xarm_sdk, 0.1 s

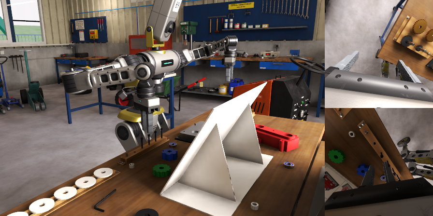R 289 -438 98, 0 1 -100, -90 43 0, 26. L 330 330 186, 0 0 -100, 18 -98 0, 110. Base. Camera 840 -1192 412, -52 81 -25, 84 54 -2
right.set_servo_cartesian([288.7, -438.0, 97.6, 180.0, 0.6, -115.3])
right.set_gripper_position(199)
left.set_servo_cartesian([330.2, 329.8, 185.8, 179.7, -0.1, 10.6])
left.set_gripper_position(850)
base.move(0.0, 0.0, 0.0)

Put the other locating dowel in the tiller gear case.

right.set_servo_cartesian([275.5, -492.3, 99.6, 180.0, 0.2, -115.3])
left.set_servo_cartesian([330.2, 329.8, 185.5, 179.8, -0.1, 10.6])
